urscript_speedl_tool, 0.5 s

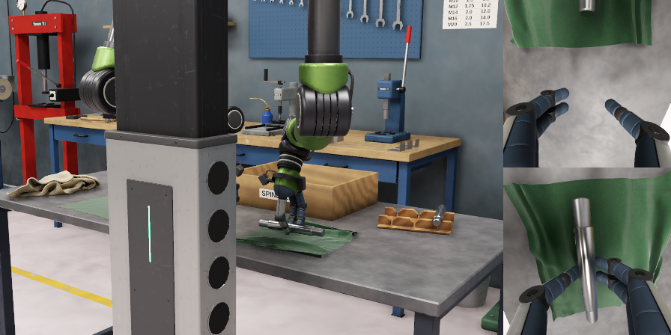R 99 415 1526, 8 99 12, 53 -14 84, 17, tips 0 -17 144, 12 18 146, -12 18 146. L -78 396 1630, 13 97 18, -58 22 -78, 52, tips 0 35 145, 12 -34 147, -12 -34 147. Base. Camera 458, 0 17 99, 100 0 0

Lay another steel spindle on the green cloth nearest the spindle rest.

speedl(in_tool([0.001, -0.003, 0.038, 0.20, 0.00, 0.00]), a=5) # right
rq_move(249) # right
set_thumb([0.000, 0.000, 0.000]) # right
set_index([0.000, 0.000, 0.000]) # right
set_middle([0.000, 0.000, 0.000]) # right
speedl(in_tool([0.000, 0.000, 0.000, 0.00, 0.00, 0.00]), a=5) # left
rq_move(150) # left
set_thumb([0.000, 0.000, 0.000]) # left
set_index([0.000, 0.000, 0.000]) # left
set_middle([0.000, 0.000, 0.000]) # left
set_base([0.000, 0.000, 0.000])
